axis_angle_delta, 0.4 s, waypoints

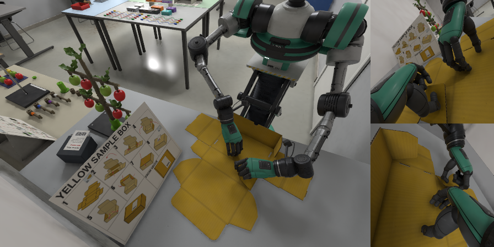R 533 32 797, 1 0 -100, 52 85 1, 57, tips 15 9 124, 21 80 126, 4 82 125, -12 81 121, -28 83 109. L 631 123 808, 19 -37 -91, -40 82 -42, 12, tips 18 -28 106, 17 -68 108, 6 -43 74, -10 -40 66, -22 -39 60. Base. Camera 1005 168 1497, -49 -44 -75, -61 79 -6

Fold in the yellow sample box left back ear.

right position: -0.1 0.0 -1.4; rotation: -0.68 0.62 0.39 0.5; gripper: 4.0; thumb: 0.0 1.5 0.0; index: 0.0 0.3 0.0; middle: 0.0 -0.1 0.1
left position: 0.2 0.2 -0.3; rotation: -0.12 0.99 0.11 0.1; gripper: 1.4; thumb: 0.0 0.3 0.1; index: -0.1 0.0 -0.1; middle: 0.0 0.0 0.0; ring: 0.0 0.0 0.0; little: 0.0 0.0 -0.1
base: 0.0 0.0 0.0
